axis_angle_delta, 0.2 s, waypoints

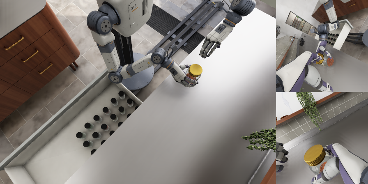R 560 -35 959, 55 69 -46, 79 -62 2, 93, tips 15 -7 124, 21 101 125, 4 101 125, -12 101 122, -27 97 106. L 550 85 1052, 28 -15 -95, 34 94 -4, 95, tips 15 8 124, 21 -100 126, 3 -103 125, -12 -102 121, -27 -100 105. Camera 623 -508 1750, -26 23 -94, 73 68 -4

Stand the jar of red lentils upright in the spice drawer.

right position: 0.0 0.1 1.4; rotation: -0.86 0.39 0.34 7.5; gripper: 9.3; thumb: 0.0 -0.1 0.0; index: 0.0 0.0 0.0; middle: 0.0 0.0 0.0; ring: 0.0 0.0 0.0; little: -0.1 0.3 -0.2
left position: -0.4 5.1 -1.8; rotation: -0.33 -0.31 0.89 17.4; gripper: 9.5; thumb: 0.1 0.0 0.0; index: -0.1 -0.2 -0.1; ring: 0.0 0.0 0.0; little: 0.0 -0.2 -0.1
